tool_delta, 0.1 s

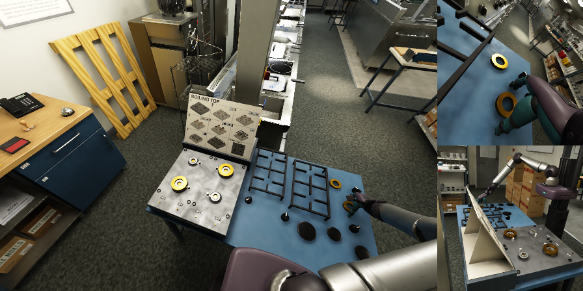R 689 870 348, 0 100 0, 50 0 87, 95, tips 15 -8 124, 24 102 126, 6 102 126, -10 40 66, -21 39 60. Base. Camera 886, 0 75 66, 100 0 0

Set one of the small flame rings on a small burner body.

R500500500500500500492t500505500i500497500m500496500r500500500l500500500 B500500500
